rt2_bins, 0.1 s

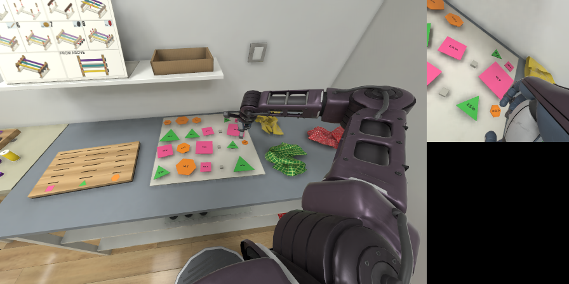R 465 -354 130, -16 11 -98, 81 -55 -20, 25, tips 13 12 91, 13 64 91, 6 36 63, -8 34 56, -18 33 51. Base. Head -28 47. Camera 121 -40 563, 60 -32 -73, -47 -88 0

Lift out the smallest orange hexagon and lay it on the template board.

0 132 117 119 123 123 117 196 128 128 128 128 126 128 128 128 128 128 128 128 128 128 128 128 128 128 128 128
